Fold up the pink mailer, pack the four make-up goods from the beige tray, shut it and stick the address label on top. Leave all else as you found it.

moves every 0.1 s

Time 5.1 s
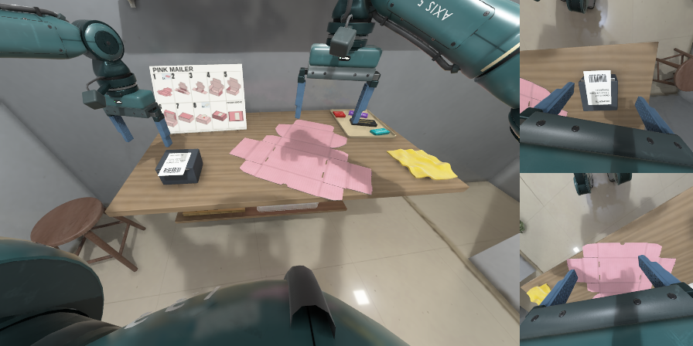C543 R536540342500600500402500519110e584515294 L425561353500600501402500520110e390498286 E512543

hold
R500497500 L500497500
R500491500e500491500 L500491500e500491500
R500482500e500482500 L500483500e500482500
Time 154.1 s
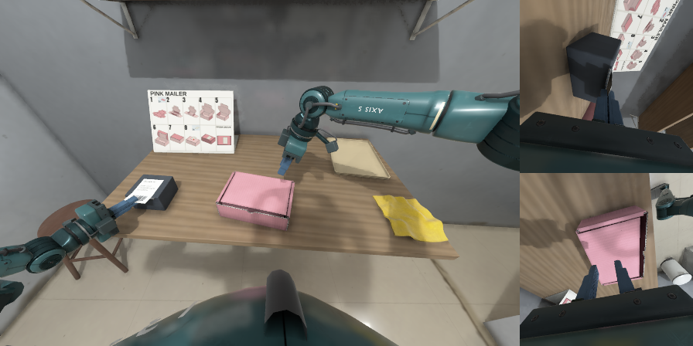C541 R516584353473596507475500403030e587523300 L398607345543517589506401516000e366540249 E506541

hold
hold
L498492495
L495483490
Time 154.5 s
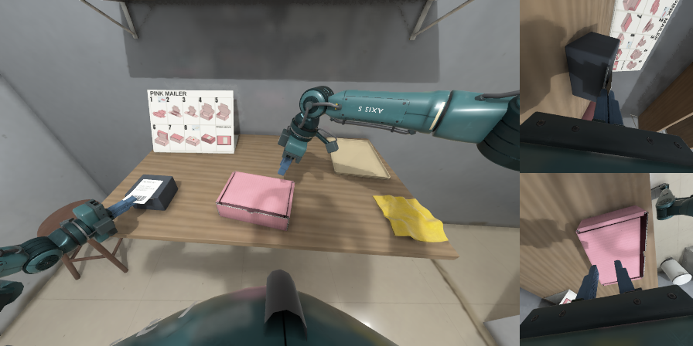C541 R516584353473596507475500403030e587523300 L397605343543517589507401516000e366539247 E506541

L492476486
L492474483
L491473480
L490474480
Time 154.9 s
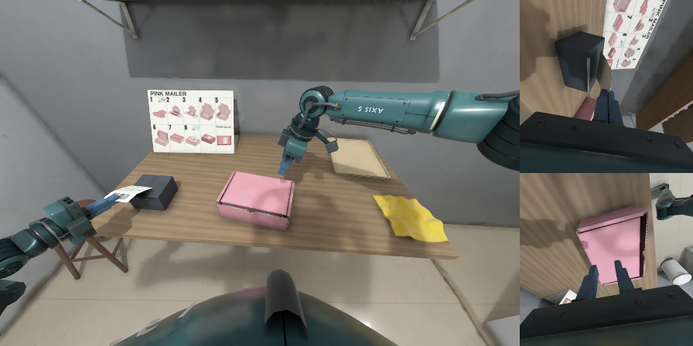C541 R516584353473596507475500403030e587523300 L393593335542518589508402516000e366534233 E506541

L494484487
L498495496
hold
hold
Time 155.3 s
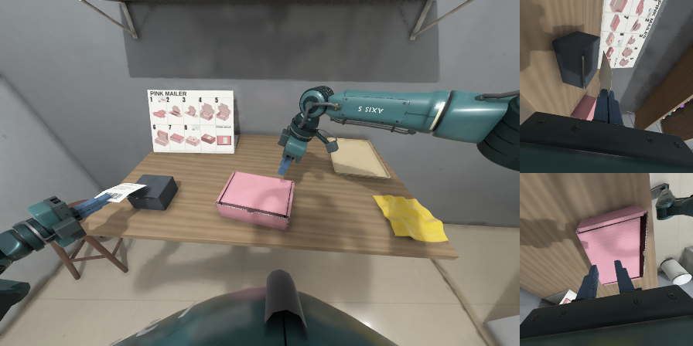C541 R516584353473596507475500403030e587523300 L392591333543518589508402516000e367531229 E506541

hold
L523498507500502500500e499506502
L546496515500504500500e498513510
L556495518500505500500
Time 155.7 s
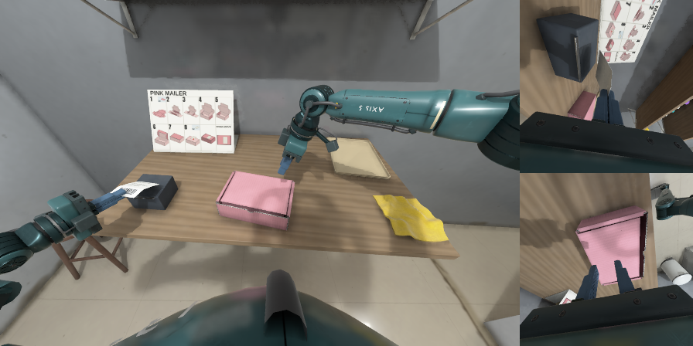C541 R516583353473596507475500403030e587522300 L405589337546517587508402515000e367533231 E506541

L556496518500505500500
L556496517500505500500
L555496517500505500500
L556496515500505500500
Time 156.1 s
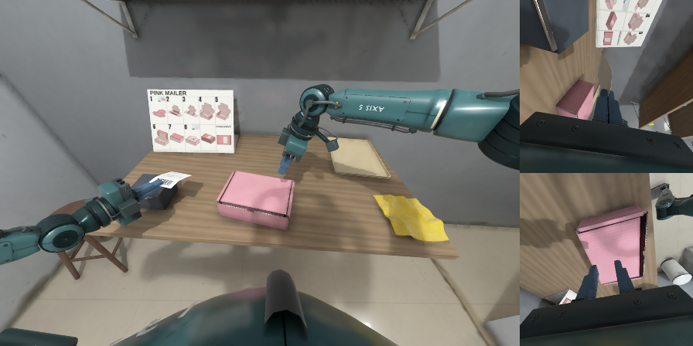C541 R516583353473596507475500403030e587522300 L429587345552517583509401515000e366539243 E506541

L555497514500504500500
L555499511500503500500
L556500509500502500500
L556502506500502501500e515504551
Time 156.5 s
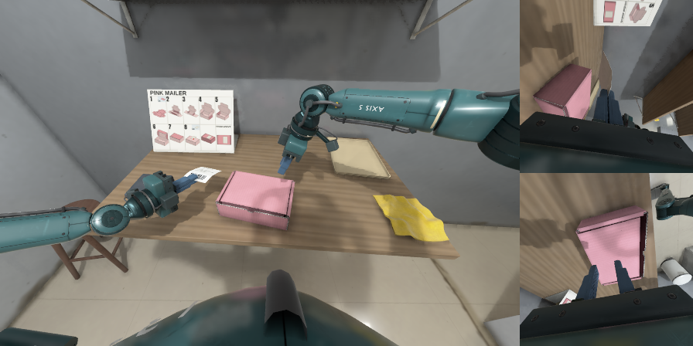C541 R516583353473596507475500403030e587522300 L453587350556517581509401514000e369542263 E506541

L556503504e522501556
L556503502e528503556
L555505500
L552508497
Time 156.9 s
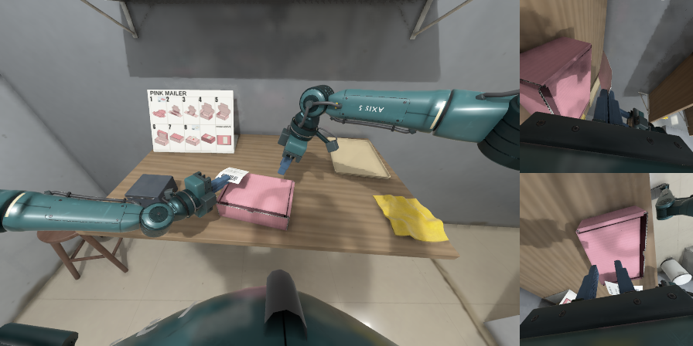C541 R516583353473596507475500403030e587523300 L475588351557517580510401514000e380544286 E506541

L549511494
L542518487
L534523482
L518522487
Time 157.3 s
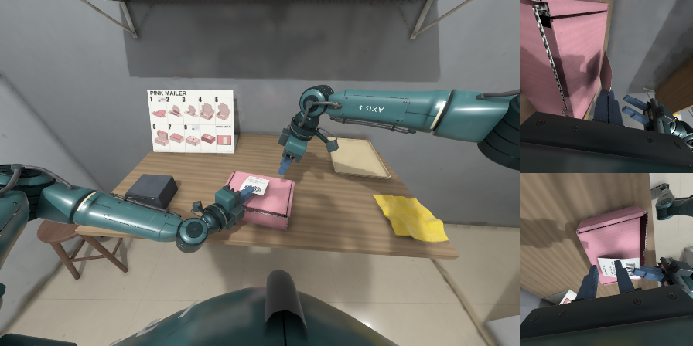C541 R516583353473596507475500403030e587523300 L494597345557517581510402514000e396552301 E506541

L506517495
L500515499
L500513500
L500509500499500500500
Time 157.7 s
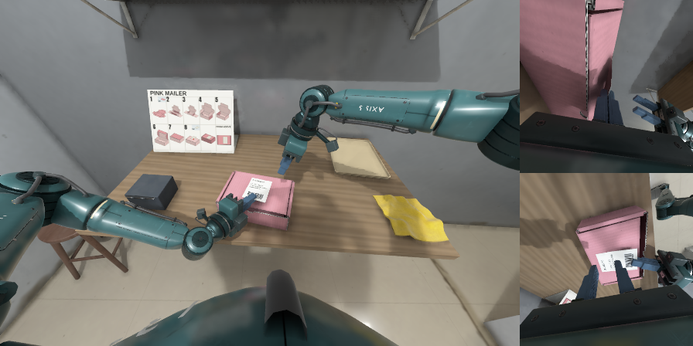C541 R516583353473596507475500403030e587523300 L495603345557517581510401514000e398557301 E506541

hold
hold
hold
hold
R490512503
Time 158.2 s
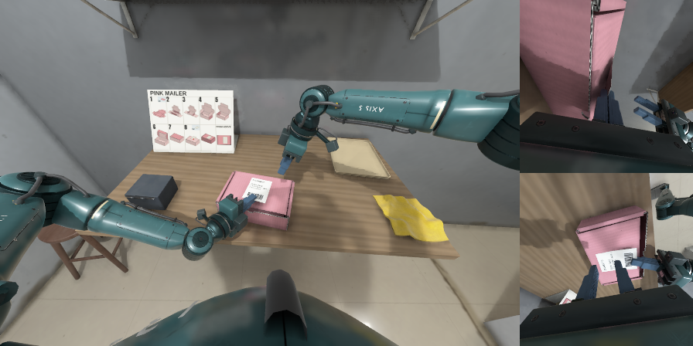C541 R516583353473596507475500403030e587523300 L495603345557518581510402514000e398557302 E506541

R479524506
R474530508
R475529508
R475529507
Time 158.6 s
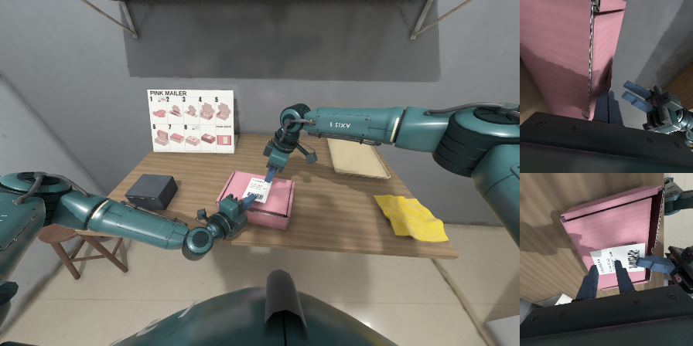C541 R505596356473596507475500403030e578529304 L495603345557518581510402515000e398557302 E506541

R477528507
R485523504
R495517501
R500513500
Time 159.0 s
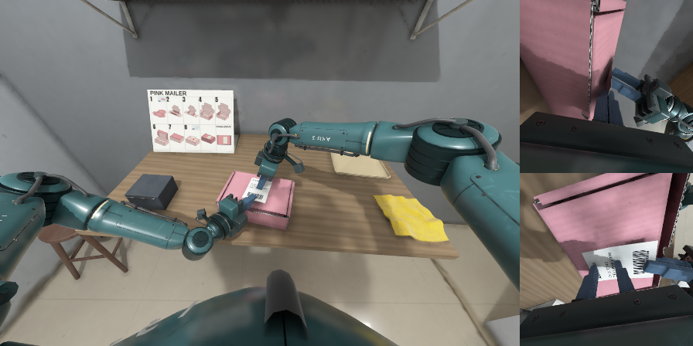C541 R500605358473596507475500403030e571535307 L495603345557518581510402515000e398557302 E506541

R501512500 L500500500500500500514
R500510500500500499500 L500498500501500500507
L501497500501500499508
L501498499
